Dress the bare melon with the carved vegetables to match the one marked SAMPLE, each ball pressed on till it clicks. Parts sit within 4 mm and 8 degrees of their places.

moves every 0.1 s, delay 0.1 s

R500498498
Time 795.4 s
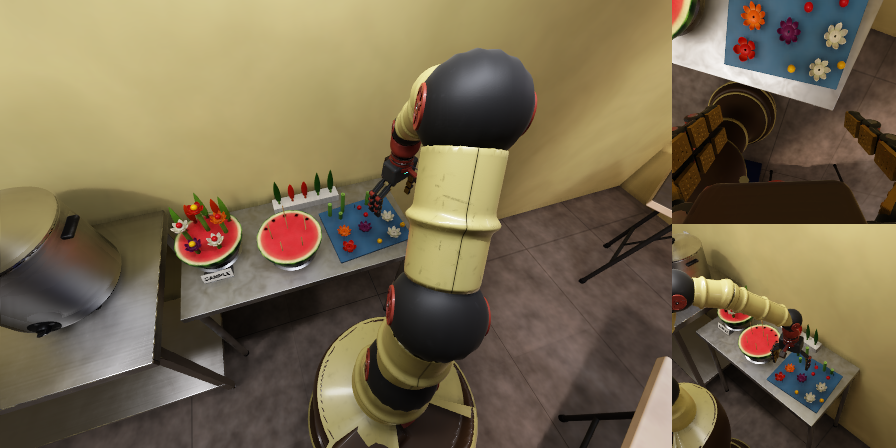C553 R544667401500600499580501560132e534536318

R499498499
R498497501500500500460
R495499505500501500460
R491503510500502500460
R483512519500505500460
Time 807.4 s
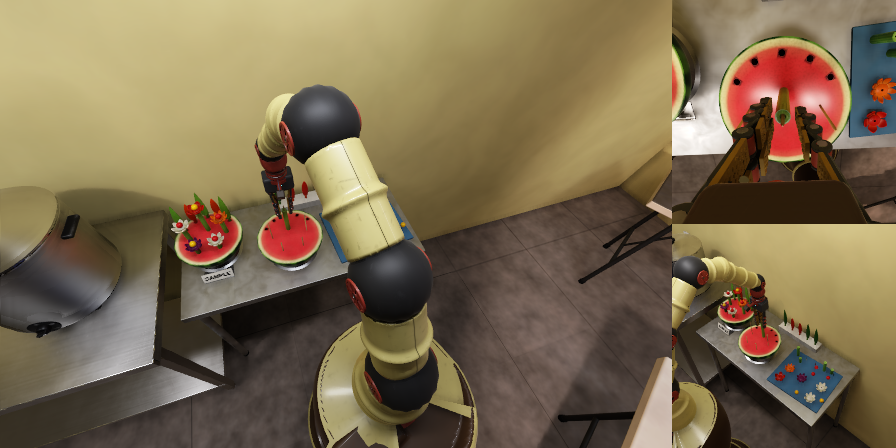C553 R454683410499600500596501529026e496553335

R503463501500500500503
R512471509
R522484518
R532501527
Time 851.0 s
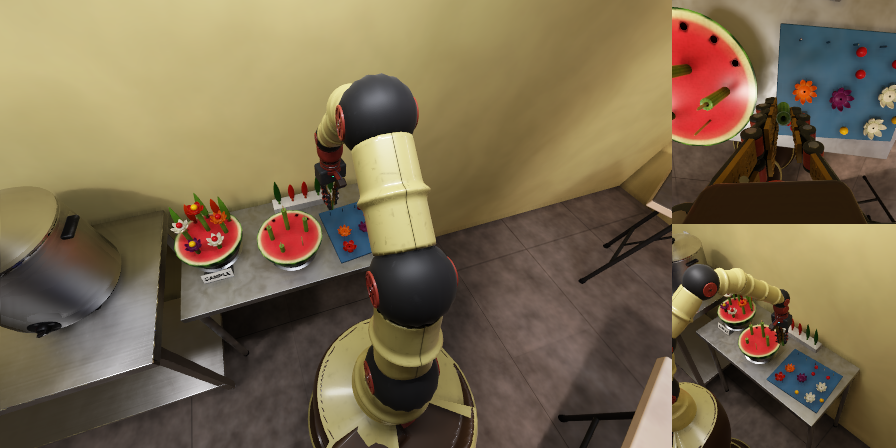C553 R491685415501600501589499546014e512549334

R461495461499508501500
R462500462499508501500
R465505464499507501500
R474508473
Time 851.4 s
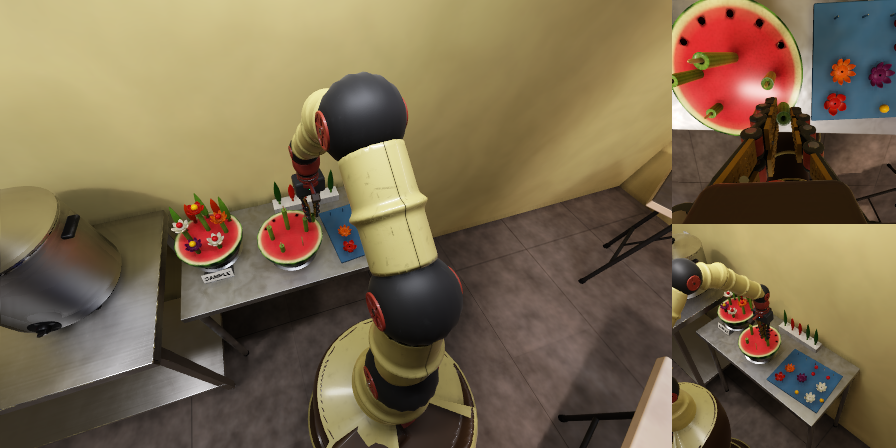C553 R473685398500600500594500534014e506546326

R484507484
R493505492
R498502497500500500500
R501500499
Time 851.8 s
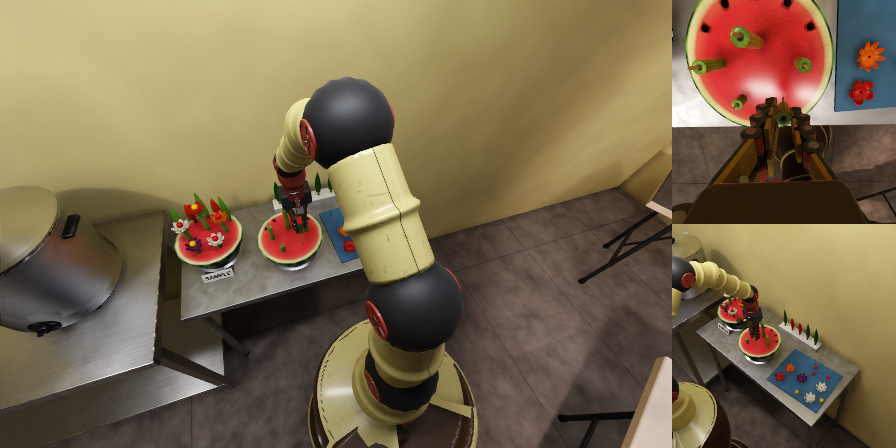C553 R469687393500600500594500533014e504546325

R501499499
hold
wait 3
R502499500
hold
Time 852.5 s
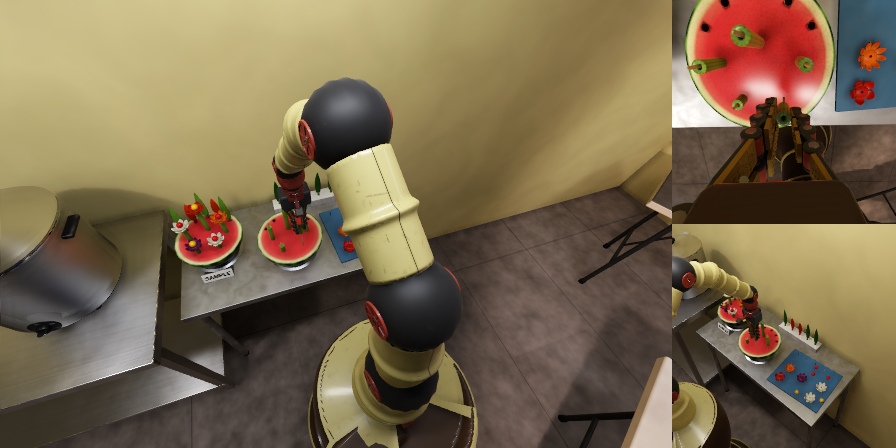C553 R469687393500600500594500533014e504546325

hold
hold
R502502495
R503505492
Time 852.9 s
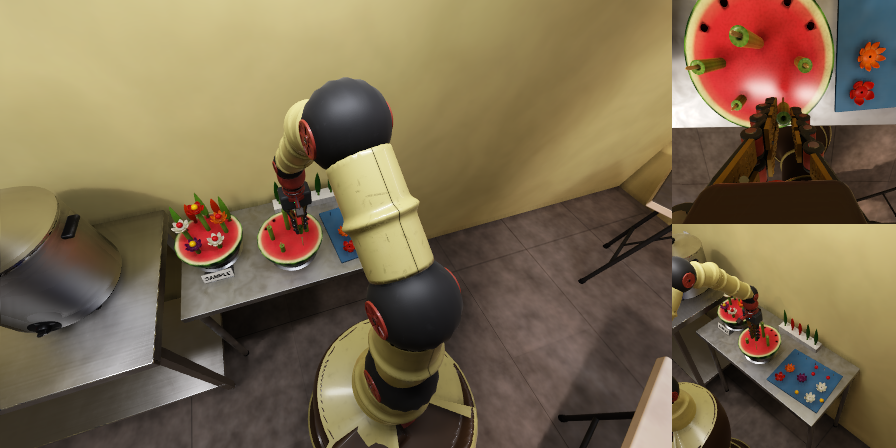C553 R469688393500600500594500533014e504546325

R502507493501500500500
R501507497
R501509499
R501511499
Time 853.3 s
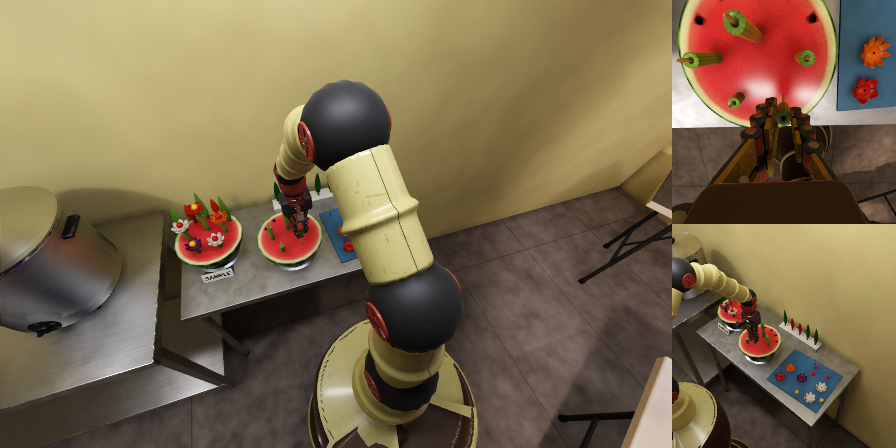C553 R469692391500600501594499533014e503547326

R501517499
R501522499
R501523499
R501520499
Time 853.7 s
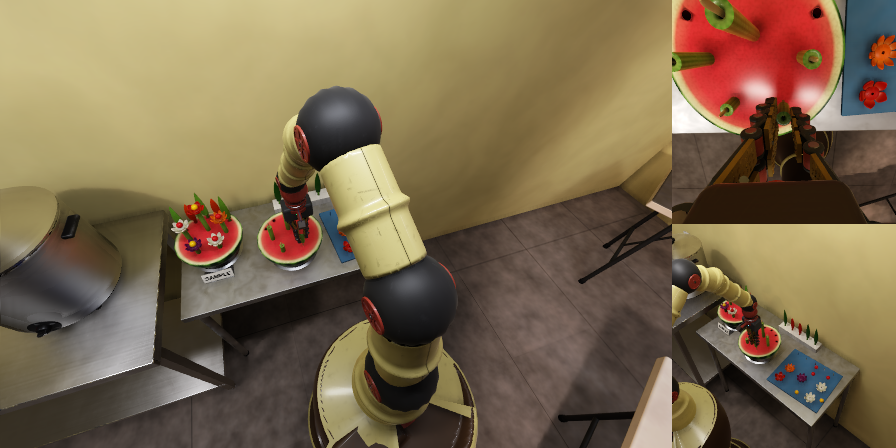C553 R469701391500600501594499533014e501552330

R501515499
R501510499
hold
hold
